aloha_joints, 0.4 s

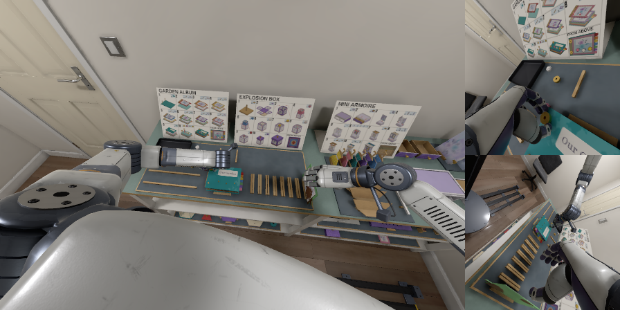R joints 40 60 -57 111 91 -55 -76, 469 -189 222, 35 7 -93, -25 97 -2, 60, tips 15 9 125, 21 84 125, 4 84 125, -12 85 122, -27 87 109. L joints 42 42 -82 98 23 -97 134, 464 277 68, 1 0 -100, -32 -95 0, 25, tips 15 -26 124, 24 -65 125, 6 -67 125, -10 -40 66, -22 -39 59. Torso joints 820. Base. Head 21 55. Camera 118 26 770, 54 21 -82, 36 -93 0
[0.737, 0.729, -1.427, 1.713, 0.407, -1.696, 2.344, 0.26, 0.015, -0.026, 0.124, 0.024, -0.065, 0.125, 0.006, -0.067, 0.125, -0.010, -0.040, 0.066, -0.022, -0.039, 0.059, 0.707, 1.040, -0.990, 1.929, 1.588, -0.963, -1.334, 0.62, 0.015, 0.009, 0.125, 0.021, 0.084, 0.125, 0.004, 0.084, 0.125, -0.012, 0.085, 0.122, -0.027, 0.087, 0.109, 0.820, 0.000, 0.000, 0.000, 0.364, 0.958]

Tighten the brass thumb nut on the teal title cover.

[0.713, 0.658, -1.338, 1.624, 0.484, -1.814, 2.475, 0.07, 0.015, -0.032, 0.123, 0.023, -0.062, 0.125, 0.006, -0.063, 0.125, -0.010, -0.040, 0.065, -0.021, -0.040, 0.059, 0.706, 1.041, -0.990, 1.929, 1.589, -0.962, -1.336, 0.62, 0.015, 0.009, 0.125, 0.021, 0.084, 0.125, 0.004, 0.084, 0.126, -0.012, 0.085, 0.122, -0.027, 0.087, 0.109, 0.820, 0.000, 0.000, 0.000, 0.363, 0.958]
